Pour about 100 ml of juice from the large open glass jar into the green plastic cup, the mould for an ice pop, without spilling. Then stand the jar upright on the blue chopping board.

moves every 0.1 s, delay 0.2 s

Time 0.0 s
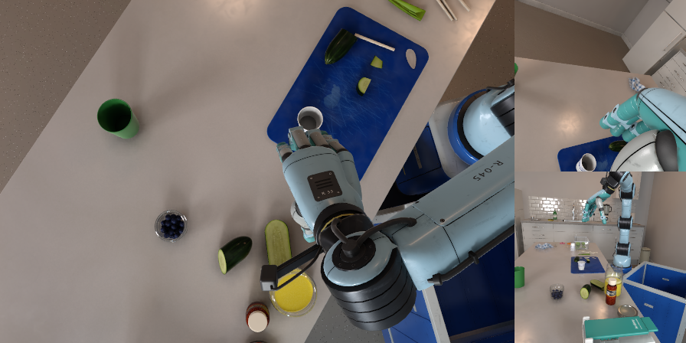C582 R522679267500600500475500597114t518487647i525624648m505625649r485625645l467623622e624628298

hold
R500501500499499500500
R500502501498497499500
R501505501495494498500
R501508502492491498500
R501511503489488497500
R501512504486485498500
R501514504484483498500
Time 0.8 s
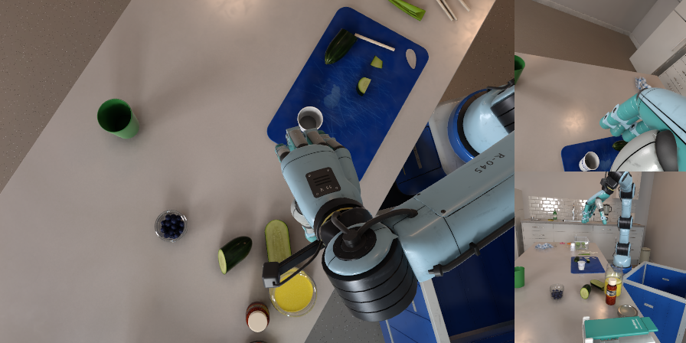C582 R522680267502600494469506595114t518487647i525624648m505625649r485625645l467623622e627627301

R502514504482483499500
R502516504482483500500
R502516503481483501500
R502516503481483502500
R502516503481484504500
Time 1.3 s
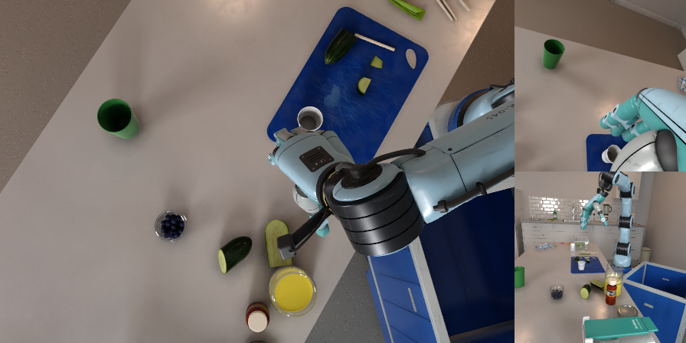C582 R523687267509595471447529580114t518487647i525624648m505625649r485625645l467623622e635625309

R502516502481485505500
R502516502480486506500
R501517501480486507500
R501517501480487508500
R501518500480488510500
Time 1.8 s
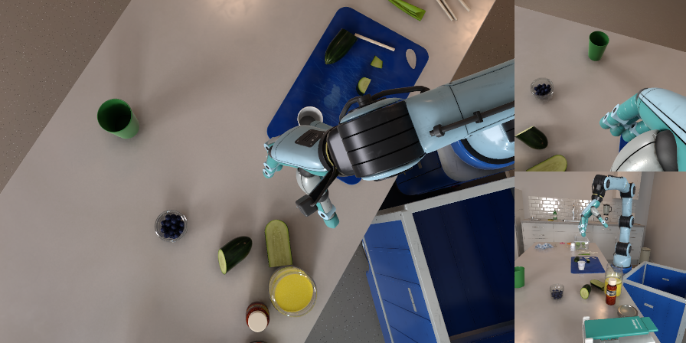C582 R524693267513585450430544556114t518487647i525624648m505625649r485625645l467623622e644624314

R502519500480489511500
R502519499480489512500
R502520498481490513500
R501521497481491514500
R502523496481492514500
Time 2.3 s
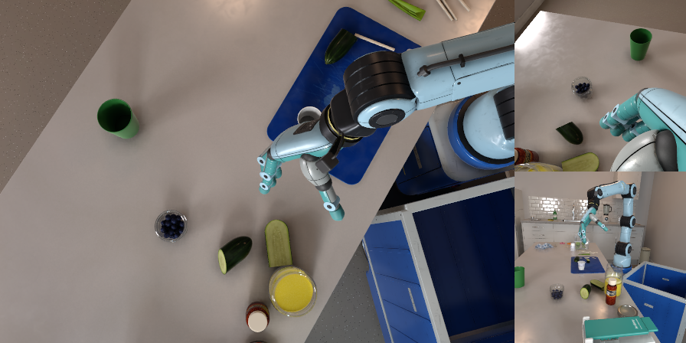C582 R524700265513571430416545530114t518487647i525624648m505625649r485625645l467623622e650625317

R502525494481493515500
R502526492481494516500
R502528490482495517500
R501531488482496518500
R501534484483497518500
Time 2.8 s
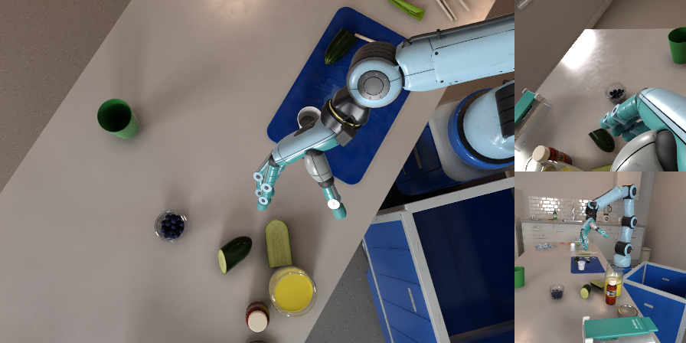C582 R525708262509555417407534512114t518487647i525624648m505625649r485625645l467623622e649627317

R501537480484498519500
R501538478486499518500
R501538476488500517500
R500533478491500513500
R500526481493500510500
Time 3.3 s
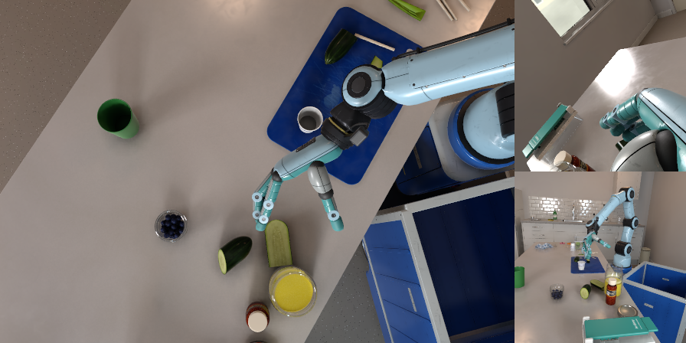C582 R525722253502537407400509502114t518487647i525624648m505625649r485625645l467623622e640635316

R500517487
R501511492
R501504496499501502500
R500501499
hold
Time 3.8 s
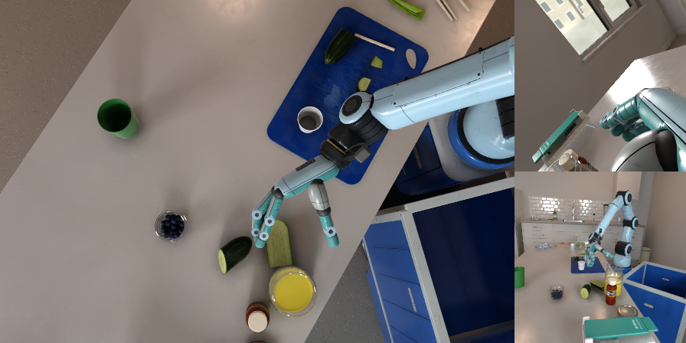C582 R525729248499531405400501501114t518487647i525624648m505625649r485625645l467623622e633640315

R500500500500500500500
hold
R500503496e494498498
R499507490
R498514479
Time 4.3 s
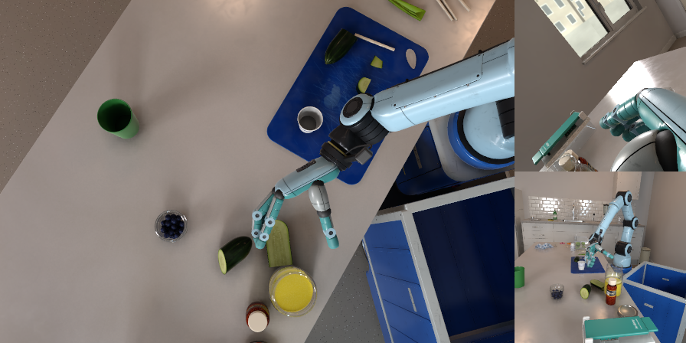C582 R525729248498531405400500502114t518487647i525624648m505625649r485625645l467623622e633640314

R498520468
R498528460
R498533455
R499534456
R499533460
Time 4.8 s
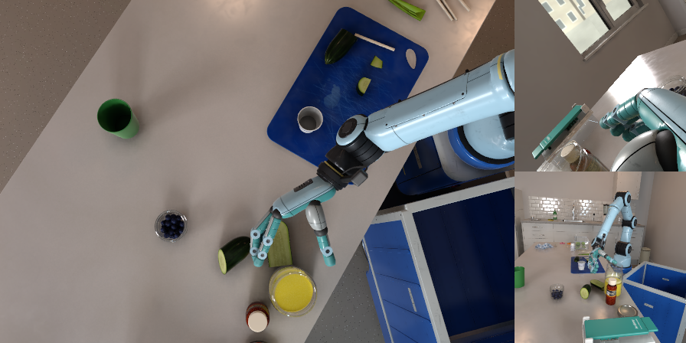C582 R524737236499531405400500501114t518487647i525624648m505625649r485625645l467623622e626643310

R500527468t500501500r500497500l500498501
R500521476t500508502i500496501m500498500
R500514484t500501500i500498500r500499500l500499500
Rt500500501i500499500m500497500r500499500
Rl500499500
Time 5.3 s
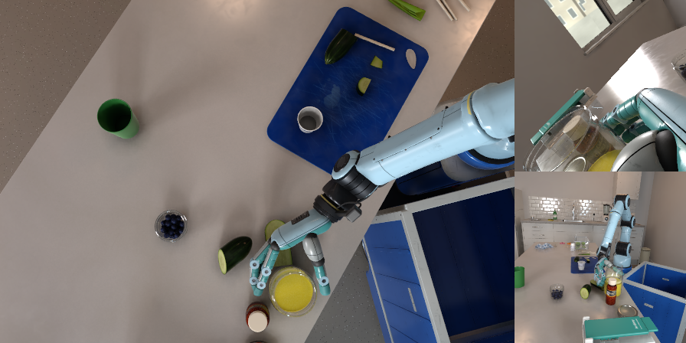C582 R523748223499531405400500501113t518491648i525621649m505623649r485623645l467621623e618649304

Rt500501500i500499500m500499500r500499500l500496502
Rt500506500i500494500m500497500r500497500l501479507
Ri500494500m500495500r500495500l501479506
Rt500505500i500494500m500495500r500495500
Rt500505500i500494500m500495500r500495500l500492501
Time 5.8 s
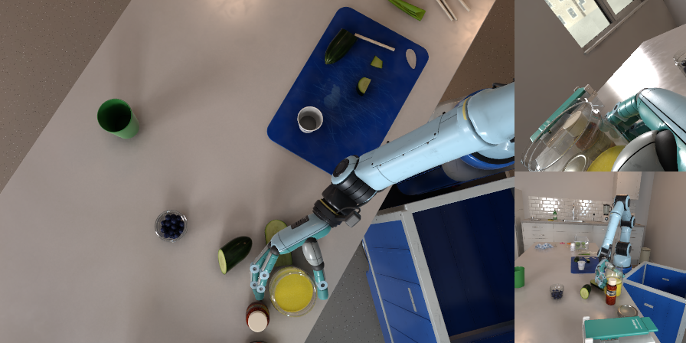C582 R523748223498531405400500502105t518495648i525616649m505619649r485619645l467603629e617649303

Rt500506500i500494500m500495500r500495500l500499500
R501500500t500506500i500494500m500495500r500495500
Rt499500500i500494500m500495500r500495500
Rt500499500i500494500m500495500r500495500
Ri500499500m500495500r500495500
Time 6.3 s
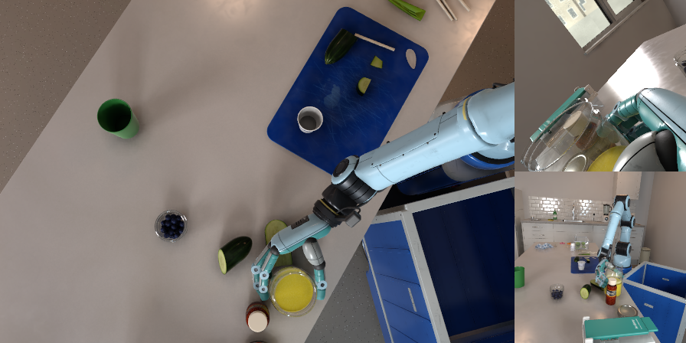C582 R524748223498531405400500502092t518499648i525607649m505610649r485610645l467600629e617649303

Rm500495500r500495500
Rm500495500r500495500
Rt500509501i500495501m500499500r500499500l500503501
Rt500521501i500489501m500497500r500498500
Rt501532500i500484500m500494500r500496500
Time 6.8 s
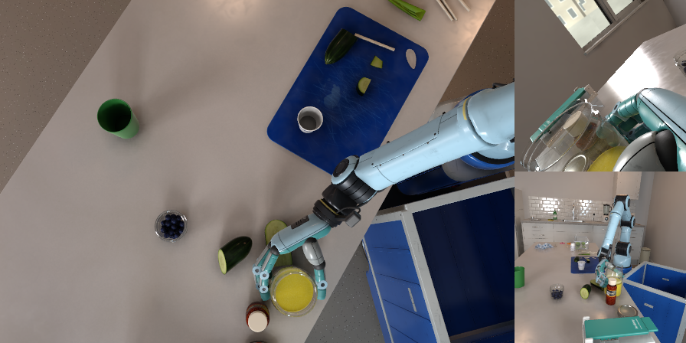C582 R524748223498531405400500502089t518499648i525606649m505606649r485606645l467603630e617649303

Rt501533499i500483499m500492499l500499500
Rm500491499r500495500l500499500
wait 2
R499493500
R499484500
R499470501
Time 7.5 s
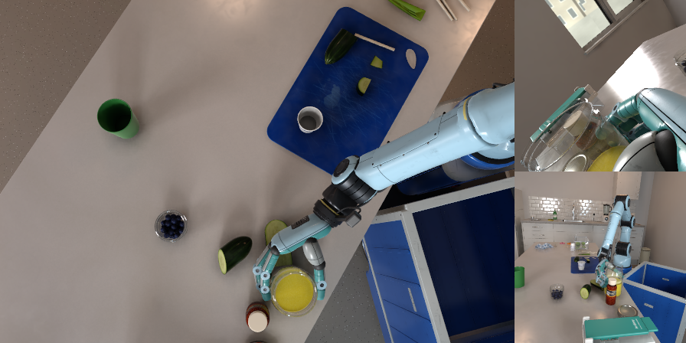C582 R524748223498531405400500502087t518501648i525605649m505606649r485606644l467602630e617649303

R499456502501500501500
R498444505t505532499
R496438508502500501500
R491441515502501500500
R487450523502502499500
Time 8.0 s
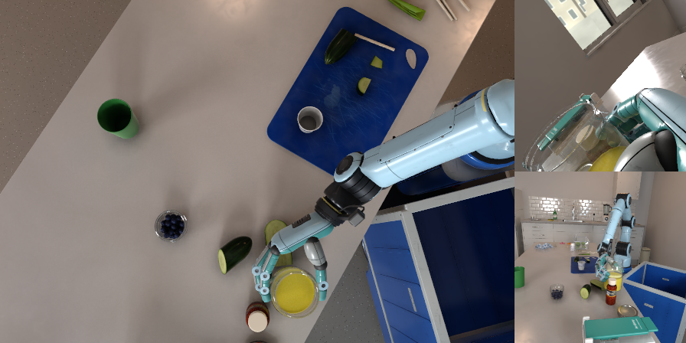C582 R523733224498532405400500502087t516501648i525605649m504606649r485607645l467602630e627643307

R479464535501503497500
R473475546500504495500t505532499
R467485555500505491500
R464492560499505488500
R462496563499506485500
